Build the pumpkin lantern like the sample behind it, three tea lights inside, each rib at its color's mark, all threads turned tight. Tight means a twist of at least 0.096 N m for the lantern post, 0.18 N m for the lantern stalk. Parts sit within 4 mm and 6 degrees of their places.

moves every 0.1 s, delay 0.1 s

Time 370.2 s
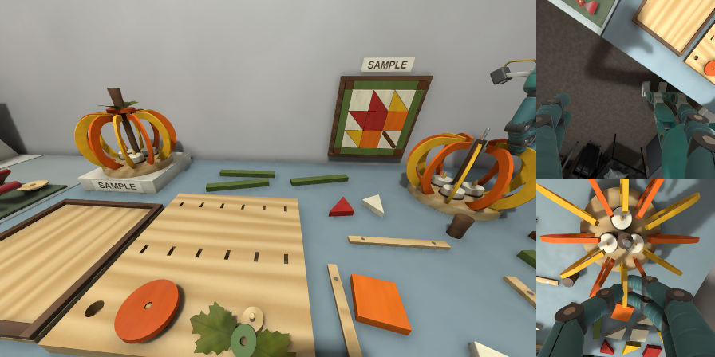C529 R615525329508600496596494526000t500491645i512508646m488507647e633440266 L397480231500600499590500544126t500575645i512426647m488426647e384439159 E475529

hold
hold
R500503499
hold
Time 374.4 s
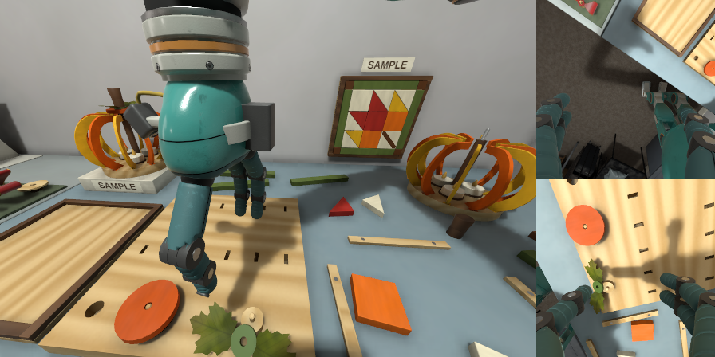C529 R482534283501600500523499597082t500450646i512549647m488549647e547467317 L393477232500600499590500543126t500575645i512426647m488426647e380436160 E475529

R450515482499487502500
R465519487500491502500
R480520492500495501500
R492512496
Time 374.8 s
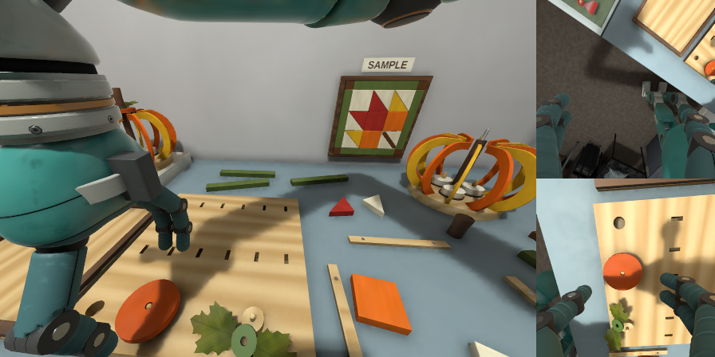C529 R467544277500600499510501600082t500450646i512549647m488549647e532476311 L394480232500600499591500542126t500575645i512426647m488426647e381439161 E475529

R498504499
hold
hold
R500508500t500504500i500496500m500496500
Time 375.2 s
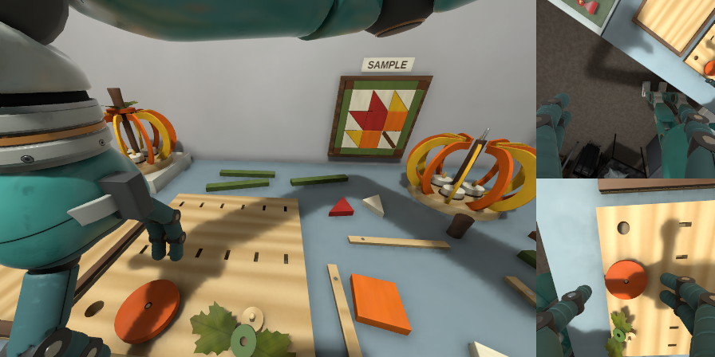C529 R465543277500600499508501600082t500450646i512549647m488549647e530474312 L393477232500600500590500543126t500575645i512426647m488426647e380436160 E475529

R500516500t500505500i500495500m500495500
R500516500m500495500
R500511501i500495500m500495500e500503499
R500507500i500495500m500495500
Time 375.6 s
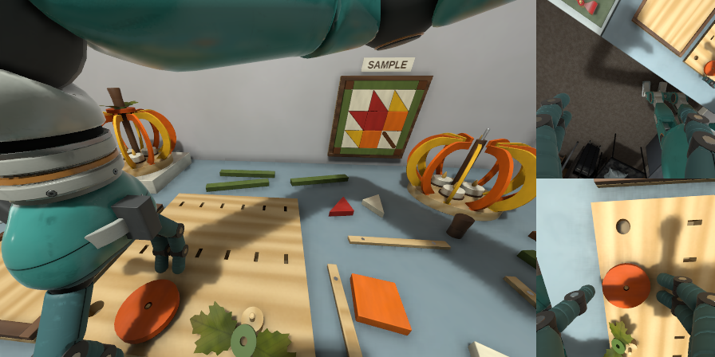C529 R468551277500600499508501600072t500455646i512544647m488544647e533480311 L397480231500600499590500544126t500575645i512426647m488426647e384439159 E475529

Rt500502500i500495500m500495500
Rt500503500i500495500m500495500
Rt500504500i500495500m500495500
Rt500505500i500495500m500495500
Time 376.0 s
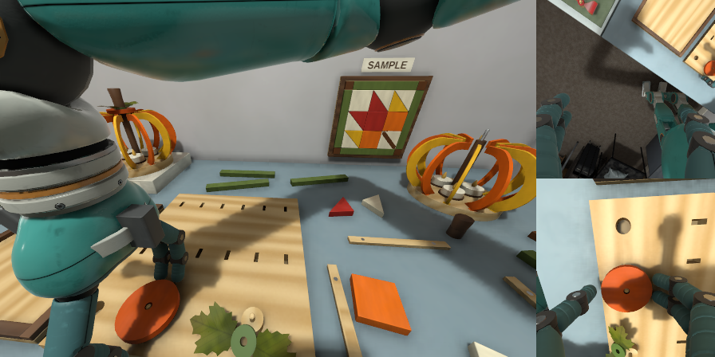C529 R465550277500600499509501600064t500457646i512538647m488538647e530478311 L393477232500600499590500543126t500575645i512426647m488426647e380436160 E475529

Rt500505500i500495500m500495500
Rt500505500i500495500m500495500
R500499501t500505500i500495500m500495500
R500496501t500505500i500495500m500495500
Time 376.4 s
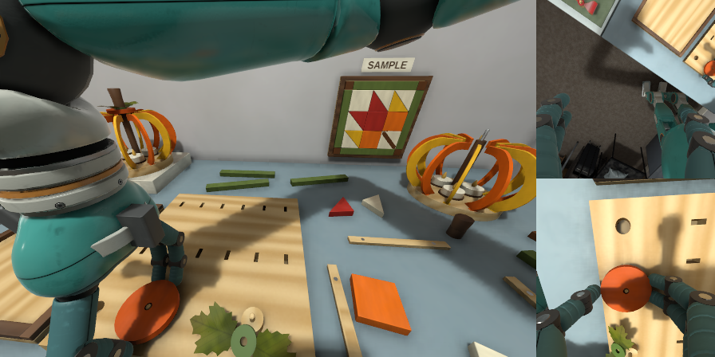C529 R465549277500600499509501600054t500462646i512533647m488533647e530478311 L393477232500600499590500543126t500575645i512426647m488426647e380436160 E475529

R500492500t500501500i500499500m500499500
R500486500t500505499i500497499m500497499
R500484500t500509498i500494498m500494498
R500489499t500512497i500491498m500491498
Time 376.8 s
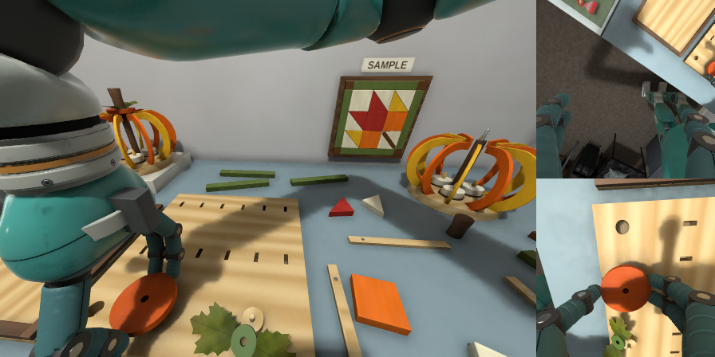C529 R465544277500600499509501600052t500463646i512533646m488532646e530475312 L393477232500600499590500543126t500575645i512426647m488426647e380436160 E475529

hold
Rt500512498i500491499m500491499
hold
R501498501
R507490503
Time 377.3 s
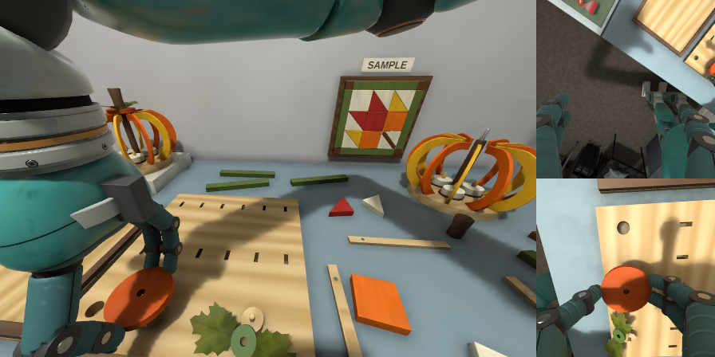C529 R465543277500600499509501600051t500464645i512532647m488532647e530474312 L393477232500600499590500543126t500575645i512426647m488426647e380436160 E475529

R517482507
R532480514
R545482519500499500500
R553485522e558484511
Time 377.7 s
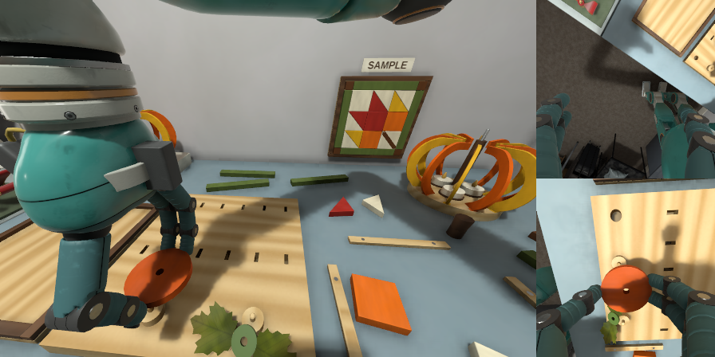C529 R478539282499600500509500600051t500464645i512532647m488532647e547471316 L396480232500600500591500542126t500575645i512426647m488426647e382439161 E475529

R556488524500499500500e563483506
R557488524
R556488523
R557488524500499499500
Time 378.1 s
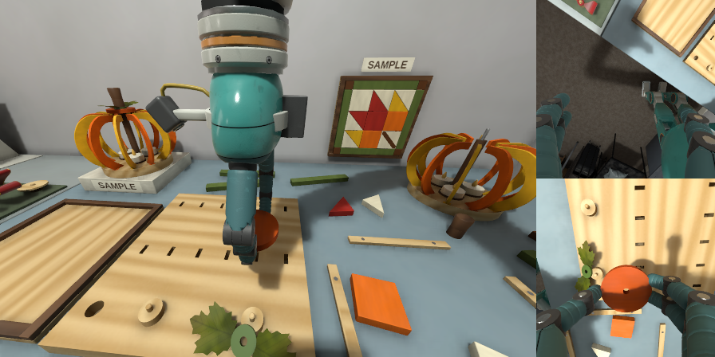C529 R503533291499600500506500600051t500464645i512532647m488532647e576464317 L397480230500600500590500544126t500575645i512426647m488426647e384439159 E475529

R557488524
R556488524
R556488524500499499500
R557489524
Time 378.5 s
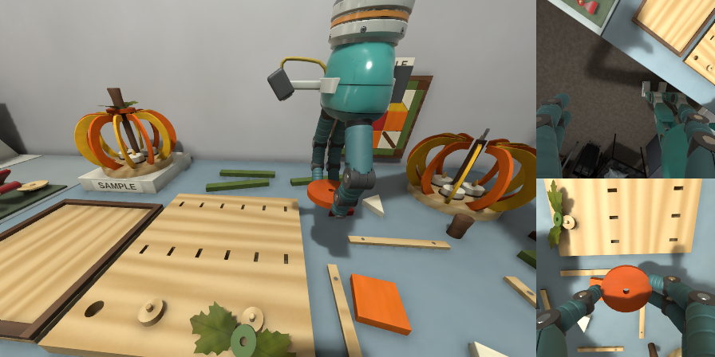C529 R525525302499600500506500600051t500464645i512532647m488532647e601454305 L393477232500600500590500543126t500575645i512426647m488426647e380436160 E475529

R557489524
R557489524500499500500
R556489524
R556488524
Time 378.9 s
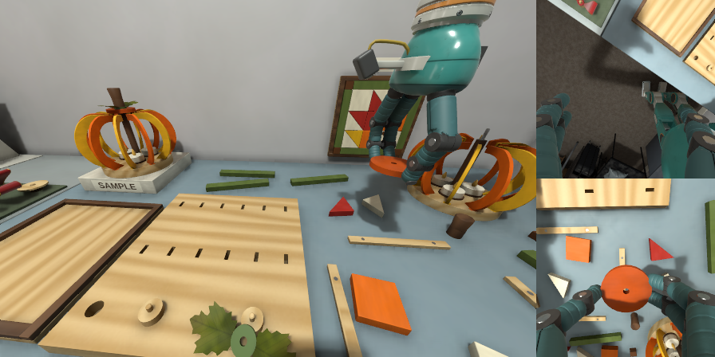C529 R550520312499600500504500600051t500464645i512532647m488532647e620445286 L393477232500600500590500543126t500575645i512426647m488426647e380436160 E475529

R557488525500499499500
R556489524
R556489524
R557489524500499500500
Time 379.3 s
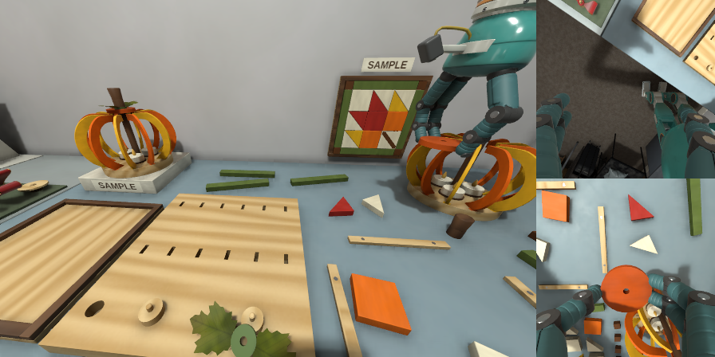C529 R577518322499600500504500600051t500464645i512532647m488532647e630441271 L396480233500600500591500542126t500575645i512426647m488426647e382439161 E475529

R557490524
R558492524500499499500e505499489
R557494523
R554495522501499499500
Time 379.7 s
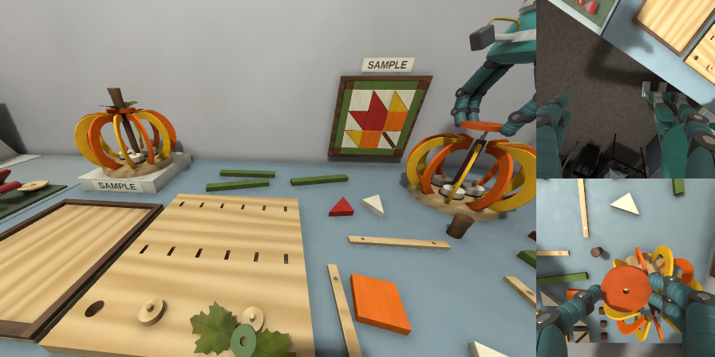C529 R602513333499600500503501600051t500464645i512532647m488532647e632440266 L396480232500600500591500542126t500575645i512426647m488426647e382439161 E475529

R549499519500499499500
R535503516
R520507512
R508505507
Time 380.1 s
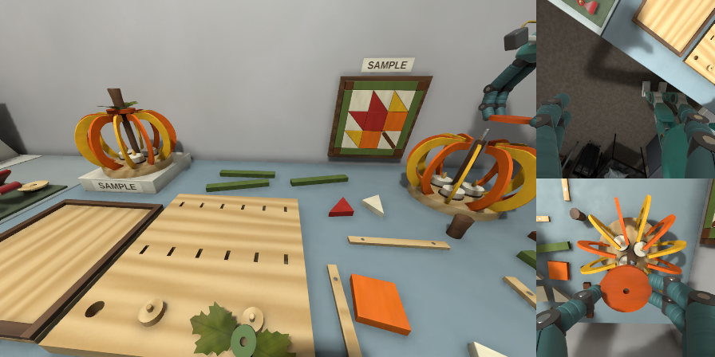C529 R617511341499600499502501600051t500464645i512532647m488532647e629439270 L393477232500600499590500543126t500575645i512426647m488426647e380436160 E475529

hold
R500500500
hold
R498500500
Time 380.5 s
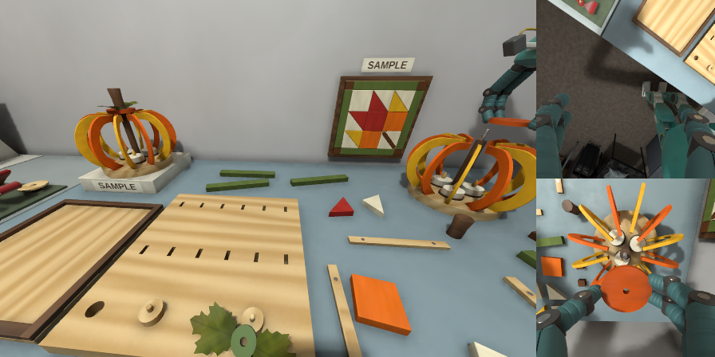C529 R619512342499600500501500600051t500464645i512532647m488532647e628439270 L393477232500600500590500543126t500575645i512426647m488426647e380436160 E475529

R491501500501499500500
R483502500
R479503500
R480503501
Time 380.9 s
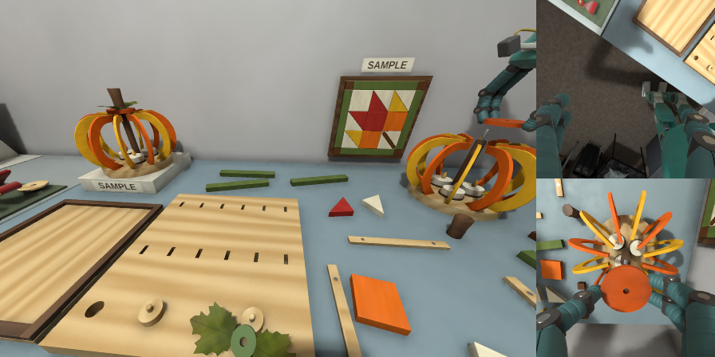C529 R614512342499600501501499600051t500464645i512532647m488532647e628439270 L393477232500600499590500543126t500575645i512426647m488426647e380436160 E475529

R488503501
R496504500
R500506500
R500507500500500501500
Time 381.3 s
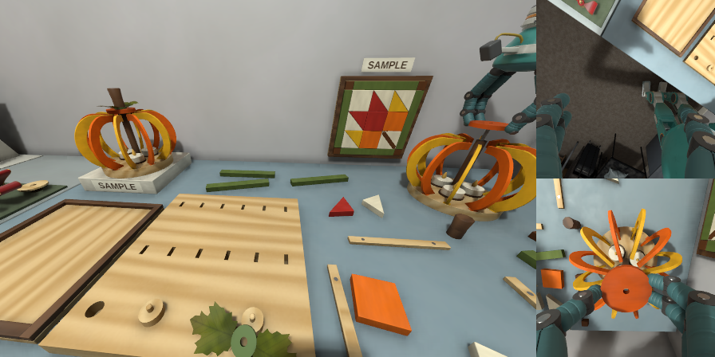C529 R610514342500600501501499600051t500464645i512532647m488532647e628440272 L393477232500600499590500543126t500575645i512426647m488426647e380436160 E475529

R500505500
hold
hold
hold
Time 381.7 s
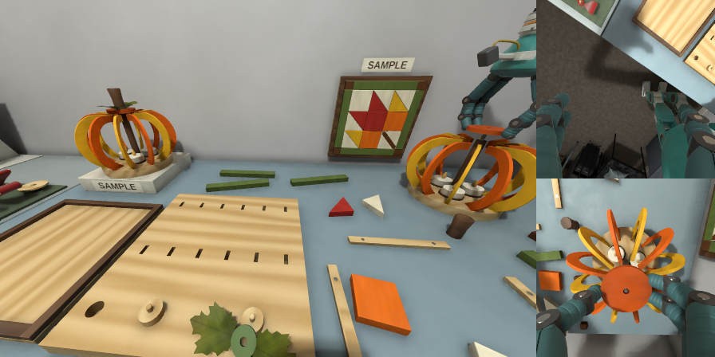C529 R609516342499600501501499600051t500464645i512532647m488532647e628440272 L393477232500600499590500543126t500575645i512426647m488426647e380436160 E475529

R500505500
R500510500
R500511499
R500508500
